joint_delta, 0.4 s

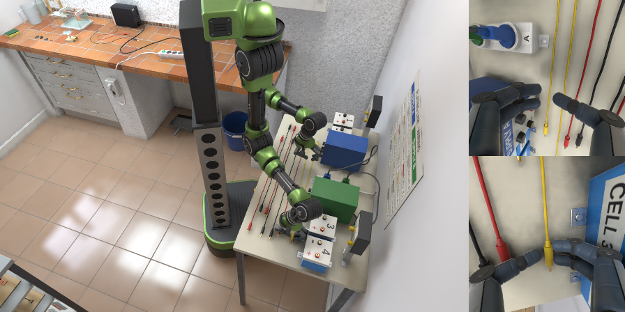R joints 66 -5 94 -21 -111 -44, 187 -520 1, 14 -7 -99, 89 -43 16, 14, tips 0 -15 128, 12 15 130, -12 16 130. L joints -57 12 84 10 -113 32, 347 -172 66, 32 -16 -93, -83 43 -36, 15, tips 0 17 130, 12 -16 131, -12 -16 131. Torso joints 777. Base. Camera -61 -1065 1180, 4 65 -76, 99 -10 -4

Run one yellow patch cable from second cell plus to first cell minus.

R500501495502504501493t500502501i500496500m500495500 L500501499500500500501t500500500i500500500m500500500 B500500500
